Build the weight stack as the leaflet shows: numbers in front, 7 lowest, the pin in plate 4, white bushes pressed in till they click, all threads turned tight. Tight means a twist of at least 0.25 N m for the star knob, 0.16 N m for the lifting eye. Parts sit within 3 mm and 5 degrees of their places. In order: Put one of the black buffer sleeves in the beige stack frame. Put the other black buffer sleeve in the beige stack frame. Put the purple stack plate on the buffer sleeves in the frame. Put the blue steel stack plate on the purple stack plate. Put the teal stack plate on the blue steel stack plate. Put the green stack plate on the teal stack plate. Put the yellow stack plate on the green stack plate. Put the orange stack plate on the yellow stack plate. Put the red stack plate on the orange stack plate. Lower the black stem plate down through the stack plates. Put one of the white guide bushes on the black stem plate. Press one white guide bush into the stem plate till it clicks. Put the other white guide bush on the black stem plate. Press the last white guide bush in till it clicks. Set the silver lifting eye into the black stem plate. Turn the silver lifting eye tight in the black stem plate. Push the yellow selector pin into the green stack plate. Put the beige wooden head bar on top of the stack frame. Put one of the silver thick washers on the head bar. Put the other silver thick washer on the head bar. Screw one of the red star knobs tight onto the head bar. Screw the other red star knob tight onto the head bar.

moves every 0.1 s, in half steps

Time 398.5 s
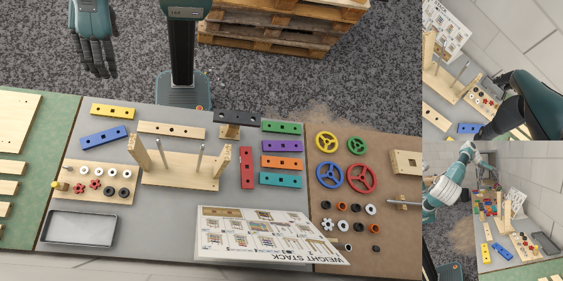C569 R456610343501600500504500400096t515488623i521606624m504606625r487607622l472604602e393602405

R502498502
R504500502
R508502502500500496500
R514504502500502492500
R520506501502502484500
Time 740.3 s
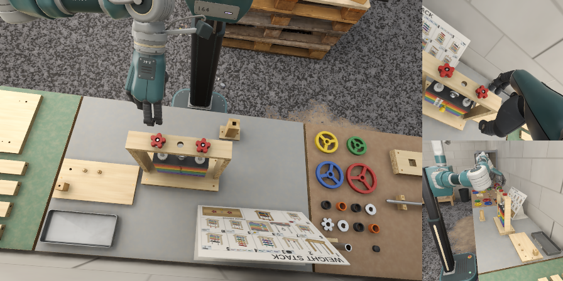C569 R482624316499600499486499401060t515509624i524584625m506584625r490540566l479539559e409595366

hold
hold
hold
hold
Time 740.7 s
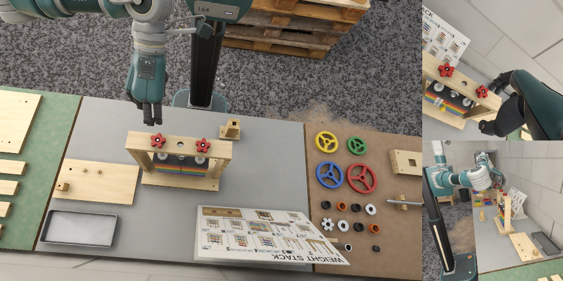C569 R482624317499600500486500401060t515509624i524584625m506584625r490540566l479539559e409595366

hold
hold
hold
hold
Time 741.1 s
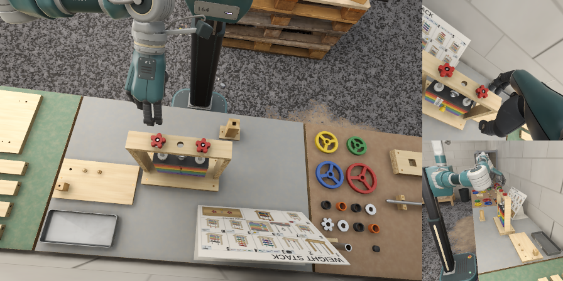C569 R482624317499600500486500401060t515509624i524584625m506584625r490540566l479539559e409595366

done
